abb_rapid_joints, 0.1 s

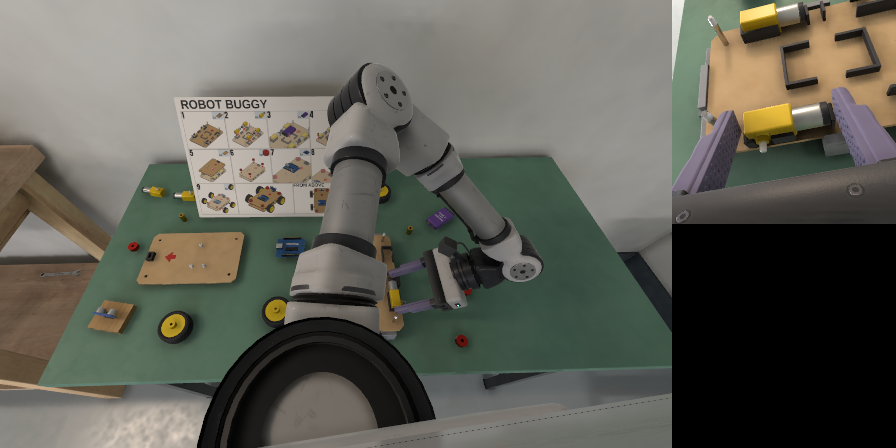R joints 11 106 124 118 66 103 -24, 461 -169 66, 7 82 -56, 100 -9 0, 69. Torso joints 652. Base. Head -7 54. Camera 242 -9 634, 58 -7 -81, -13 -99 0
MoveAbsJ [11.4,105.6,124.3,118.1,66.2,103.3,-24.2], vmax, fine, tool0;
g_MoveTo 69.3;
Set_torso [652.5];
Set_base [0.0,0.0,0.0];
Set_head [-7.4,54.3];

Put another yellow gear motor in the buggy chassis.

MoveAbsJ [11.3,105.9,124.0,118.2,65.9,103.5,-24.2], vmax, fine, tool0;
g_MoveTo 77.3;
